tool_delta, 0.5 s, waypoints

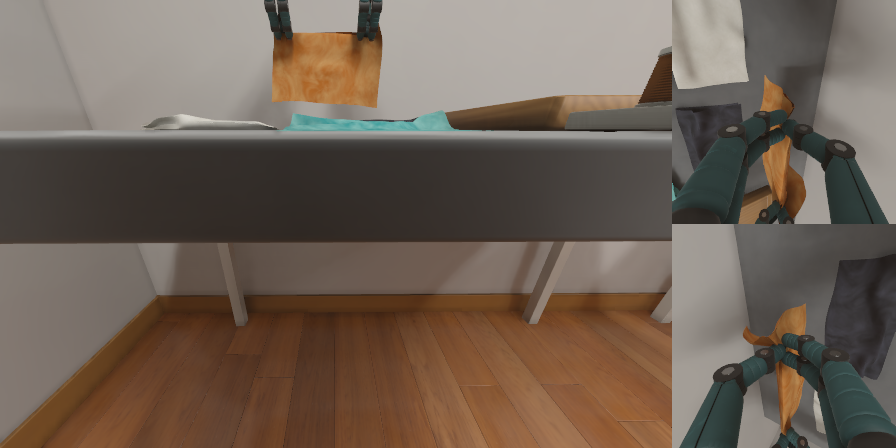R 61 -187 575, 0 89 45, 2 45 -89, 0, tips 0 -7 145, 12 6 148, -12 4 147. L -107 -188 573, 1 89 45, -2 -45 89, 0, tips 0 7 145, 12 -5 147, -12 -5 147. Base. Head 0 23. Camera 2, 0 39 92, 100 0 0

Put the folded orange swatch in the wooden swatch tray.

R501500500500500500500t500521488i500481491m500483491 L500500500500500500500t500481489i500517491m500517491 B500414499
